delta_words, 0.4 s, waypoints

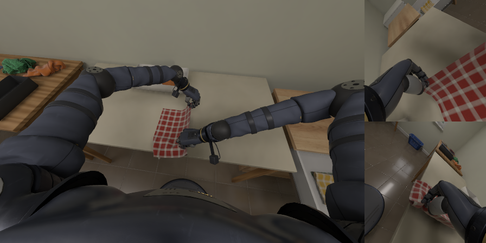R 14 563 205, -11 99 2, -98 -11 14, 0, tips 8 51 119, 18 52 124, 2 60 127, -13 52 122, -27 53 109. L 50 563 458, -10 99 1, -99 -10 13, 0, tips 14 -44 122, 16 -58 125, 4 -56 124, -13 -53 121, -28 -54 110. Base. Head 8 58. Camera 1462, 0 85 53, 100 0 0

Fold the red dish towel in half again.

R right 40 down 30 near 10 tipright 2t512526484i502484492m502485493r500499499l500500500 L right 40 down 30 near 10 tipright 2t506468481i503519492m501508496r500501500l500499500 B500500500 E500496
